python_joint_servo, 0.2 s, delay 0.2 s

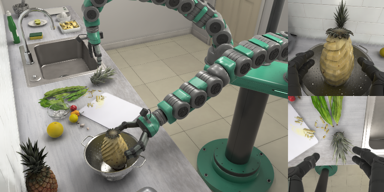R joints 66 18 -13 6 14 33 82, 533 -724 979, -1 1 -100, -58 -81 0, 74, tips 0 -46 145, 12 45 147, -12 45 146. L joints -31 25 1 9 -6 -1 95, 944 -314 944, 82 -49 -30, -51 -86 0, 98, tips 0 58 146, 12 -57 147, -12 -57 147. Camera 1517 99 1645, -71 -40 -58, -48 87 -1
right.servo_j([1.156, 0.314, -0.218, 0.108, 0.250, 0.577, 1.437])
right.gripper.move(0.074)
right.move_thumb(0.000, -0.046, 0.145)
right.move_index(0.012, 0.045, 0.147)
right.move_middle(-0.012, 0.045, 0.146)
left.servo_j([-0.548, 0.438, 0.011, 0.157, -0.098, -0.022, 1.665])
left.gripper.move(0.098)
left.move_thumb(0.000, 0.058, 0.146)
left.move_index(0.012, -0.057, 0.147)
left.move_middle(-0.012, -0.057, 0.147)

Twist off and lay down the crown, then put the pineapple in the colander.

right.gripper.move(0.073)
left.servo_j([-0.617, 0.339, 0.072, 0.283, -0.061, -0.092, 1.549])
left.move_thumb(0.000, 0.059, 0.146)
